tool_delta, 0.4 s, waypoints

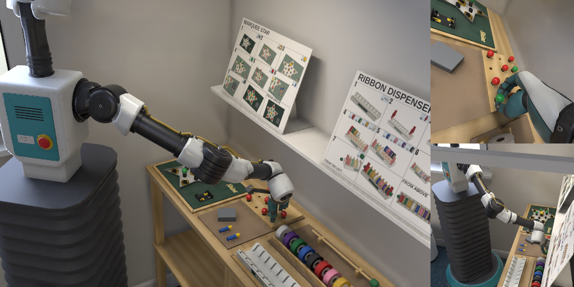R 223 1118 1454, 1 100 0, 9 0 100, 17, tips 15 32 124, 23 64 125, 6 64 125, -10 40 64, -21 39 58. Base. Camera 1160, 1 49 87, 100 -1 0

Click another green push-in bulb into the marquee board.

R500500500500500500485t500504499i499498499m500497499r500500495l500501496 B500500500
